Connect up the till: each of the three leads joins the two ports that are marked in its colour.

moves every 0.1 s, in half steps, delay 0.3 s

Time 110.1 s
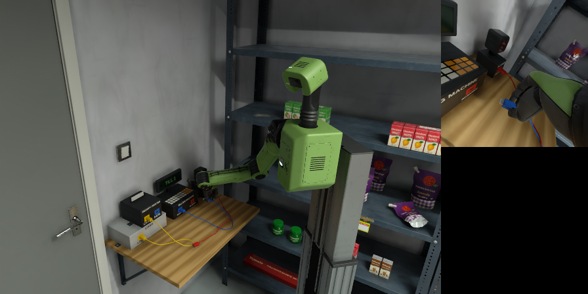C522 R487738649496599511544492590011t514533624i522560626m504558625r487555622e551679622

hold
hold
hold
hold
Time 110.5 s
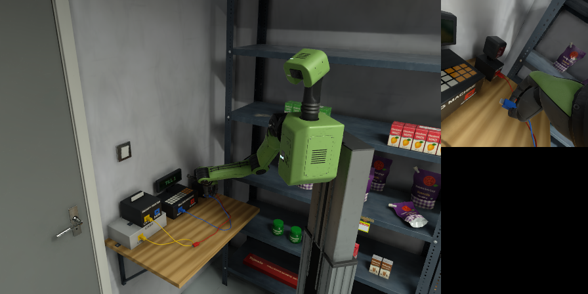C522 R488733648495599511544492590011t514533624i522560626m504558625r487554622e551672622

B502500505
B506500518
B511500536
R495500497 B516501553
B519501564
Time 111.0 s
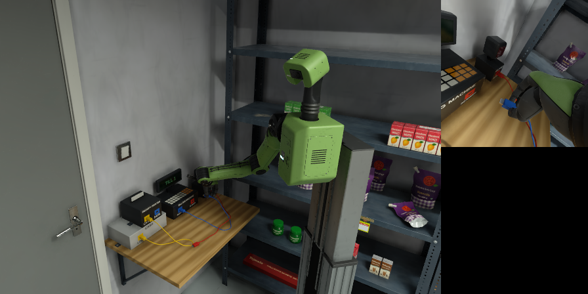C522 R487733648495599511543492590011t514533624i522560626m504558625r487554622e551672622

B521501570
R500498498 B521501568
B519501563
B516501551
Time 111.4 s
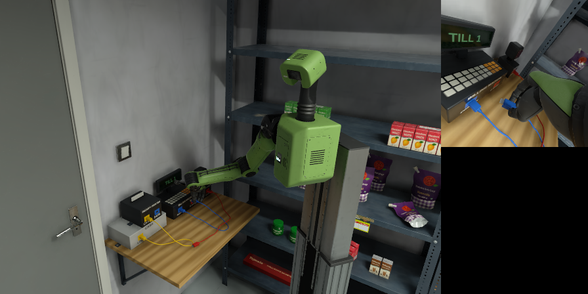C522 R467733631494599510531493595011t514533624i522560626m504558625r487554622e534672614

B511501535
B505500516
R503500505
R505500505
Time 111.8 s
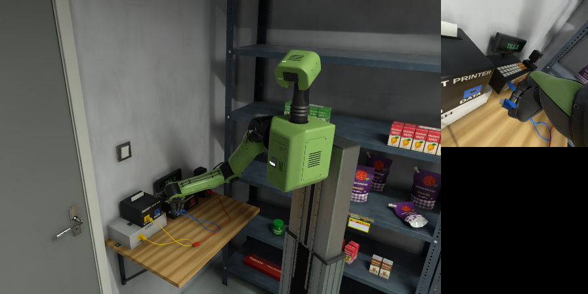C522 R446733607493599509515492599011t514533624i522560626m504558625r487554622e514672600

hold
hold
hold
hold
